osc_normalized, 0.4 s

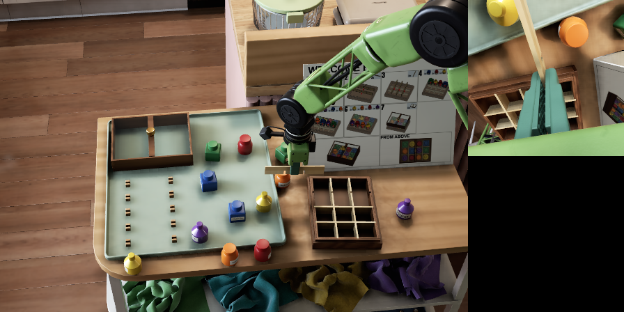R 782 -102 95, 1 0 -100, 50 -87 1, 3. Base. Camera 333 1046 1436, 33 -61 -72, -88 -48 0

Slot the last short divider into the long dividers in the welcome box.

[-0.535, -0.221, -0.095, 0.011, 0.004, -0.033, 1.00, 0.000, 0.000, 0.000]
